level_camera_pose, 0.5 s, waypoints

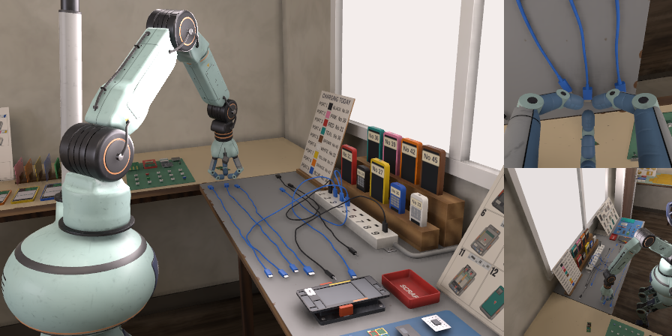R -111 478 1504, -2 98 22, -91 -11 41, 14, tips 0 -15 132, 13 7 132, -13 8 133. Base. Camera 515, -1 29 96, 100 4 0
R472619626498598522409489541014t500500500i500500500m500500500 B500500500

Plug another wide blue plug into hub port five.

R472629626497598522409488541015
